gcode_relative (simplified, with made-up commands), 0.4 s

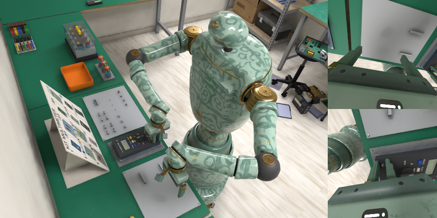R 422 22 862, 0 -1 -100, 100 3 0, 19. L 497 278 927, 0 0 -100, -4 -100 0, 110. Base. Camera 881 688 1953, -40 -55 -73, -85 52 8

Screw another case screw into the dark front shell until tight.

T1 G91 G1 X-4.0 Y-2.0 Z-0.6 A0.1 B0.2 C42.4 S18.8
